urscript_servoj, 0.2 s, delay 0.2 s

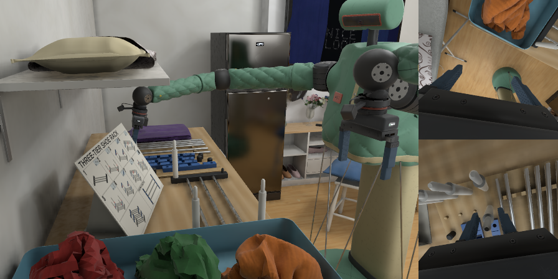R joints 84 46 -87 77 -102 76 -145, 978 -383 120, 24 -2 -97, -6 -100 1, 42. L joints 14 111 -12 123 108 -81 34, 529 562 305, 0 0 -100, 13 -99 0, 110. Torso joints 623. Base. Camera 1060 1151 590, -27 -92 -30, -96 28 -1
servoj([1.4664, 0.7997, -1.5218, 1.3391, -1.7845, 1.3226, -2.5252]) # right
rq_move(157) # right
servoj([0.2504, 1.9288, -0.2144, 2.1432, 1.8878, -1.4210, 0.5920]) # left
rq_move(0) # left
set_torso([0.623])
set_base([0.000, 0.000, 0.0000])

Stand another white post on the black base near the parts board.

servoj([1.4710, 0.7990, -1.5400, 1.3367, -1.7795, 1.3066, -2.5228]) # right
servoj([0.2497, 1.9304, -0.2082, 2.1401, 1.8930, -1.4262, 0.5901]) # left
set_torso([0.620])
set_base([0.000, 0.000, -0.0002])
